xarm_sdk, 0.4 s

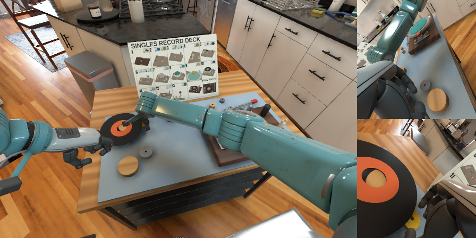R 620 -18 21, -1 0 -100, 99 10 -1, 28, tips 16 17 107, 16 76 107, 6 44 74. L 401 124 173, 1 1 -100, -35 94 0, 10, tips 17 -29 106, 18 -65 107, 6 -43 74. Base. Head -18 49. Camera 142 -24 562, 63 -20 -75, -30 -95 0
right.set_servo_cartesian([620.0, -17.6, 20.9, -179.6, -0.1, 95.9])
right.set_gripper_position(247)
right.move_thumb(16.1, 17.0, 106.8)
right.move_index(16.1, 76.2, 107.3)
right.move_middle(6.0, 43.7, 74.4)
left.set_servo_cartesian([401.0, 124.1, 173.1, 179.8, 0.7, -159.3])
left.set_gripper_position(87)
left.move_thumb(17.4, -29.0, 106.1)
left.move_index(17.6, -64.6, 107.4)
left.move_middle(6.2, -43.1, 74.1)
base.move(0.0, 0.0, 0.0)
head.move(-17.8, 48.6)

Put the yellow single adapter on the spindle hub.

right.set_servo_cartesian([620.2, -17.4, 5.3, -180.1, 0.1, 95.9])
right.set_gripper_position(175)
right.move_thumb(16.6, 22.0, 105.8)
right.move_index(17.1, 71.2, 107.3)
right.move_middle(6.0, 43.7, 74.5)
left.set_servo_cartesian([400.9, 124.1, 173.0, 179.8, 0.7, -159.3])
left.move_thumb(17.5, -28.9, 106.1)
left.move_index(17.6, -64.5, 107.3)
left.move_middle(6.1, -43.1, 74.8)
base.move(0.0, -0.3, 0.0)
